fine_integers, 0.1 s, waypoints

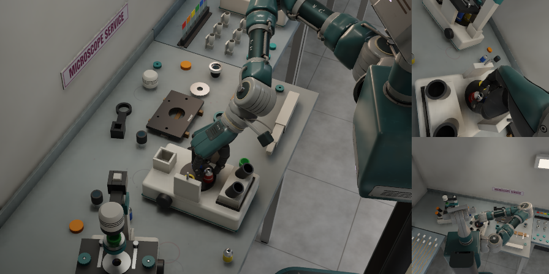R 411 -35 96, 0 1 -100, 89 46 1, 11, tips 17 28 124, 15 65 124, 7 45 69, -10 42 62, -22 40 56. Base. Camera 385 862 1186, 3 -68 -73, -99 -9 5
41054,-3525,9563,-16360,-26763,-188,1145,1675,2846,12364,1524,6517,12443,652,4465,6940,-975,4163,6201,-2191,4040,5583,0,0,0

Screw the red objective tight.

41153,-3545,9633,-16487,-26689,-32,440,51,3374,12396,3008,5985,12455,648,4459,6854,-977,4160,6170,-2157,4042,5538,-24,-54,0
